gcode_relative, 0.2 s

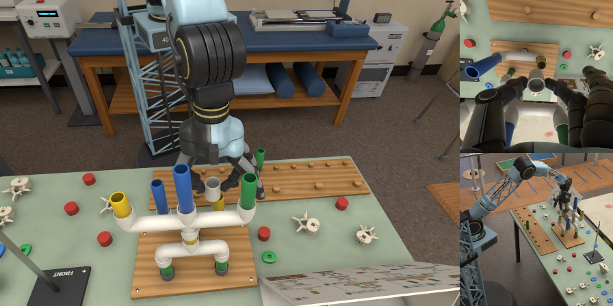R 815 -195 975, 2 -1 -100, 39 92 0, 28, tips 0 -27 176, 30 95 176, 0 24 178, -30 95 176. Base. Camera 1156 -356 1421, -63 37 -69, 49 87 2

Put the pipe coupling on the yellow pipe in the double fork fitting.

G91 G1 X-4.4 Y7.9 Z-2.0 A0.4 B0.0 C0.0 S13.6
